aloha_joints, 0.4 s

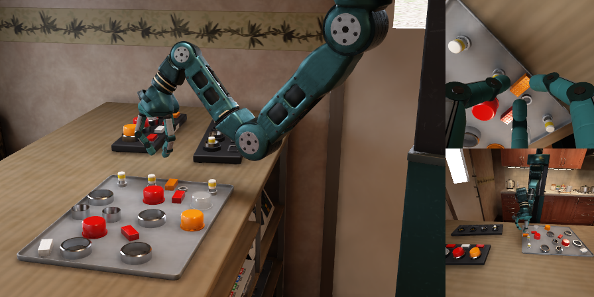R joints 4 33 105 23 -104 156, 554 10 934, -1 0 -100, -84 -54 1, 27, tips 0 -22 153, 19 11 152, -19 11 153. Torso joints 626. Base. Camera -273 1183 1405, 46 -83 -31, -88 -48 -1
[0.067, 0.580, 1.831, 0.403, -1.807, 2.722, 0.18, 0.000, -0.022, 0.153, 0.019, 0.011, 0.152, -0.019, 0.011, 0.153, 0.626, 0.000, 0.000, 0.000]

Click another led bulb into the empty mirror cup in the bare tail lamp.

[-0.024, 0.542, 1.794, 0.389, -1.729, 2.697, 0.19, 0.000, -0.022, 0.153, 0.019, 0.011, 0.152, -0.019, 0.011, 0.153, 0.626, 0.000, 0.000, 0.000]
